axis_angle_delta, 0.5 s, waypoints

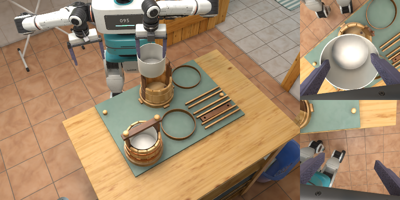R 327 -180 272, 0 0 -100, 27 -96 0, 128. L 383 133 345, 1 -1 -100, 2 100 -1, 105. Base. Camera 1320 127 1282, -58 -1 -81, 2 100 -2

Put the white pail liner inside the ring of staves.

right position: -0.1 0.0 0.0; rotation: -0.98 -0.11 -0.16 0.1
left position: -1.6 2.5 -6.8; rotation: 0.08 0.08 -0.99 5.1; gripper: 10.6
base: 0.0 0.0 0.0
